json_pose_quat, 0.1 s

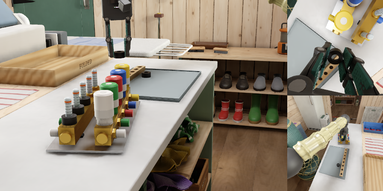R 718 31 149, -2 0 -100, 97 23 -2, 29. Camera 471 1144 350, 15 -95 -28, -99 -15 -2
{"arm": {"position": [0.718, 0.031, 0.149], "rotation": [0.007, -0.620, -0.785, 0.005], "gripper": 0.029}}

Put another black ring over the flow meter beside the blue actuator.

{"arm": {"position": [0.735, 0.079, 0.163], "rotation": [0.005, -0.634, -0.773, 0.001], "gripper": 0.001}}
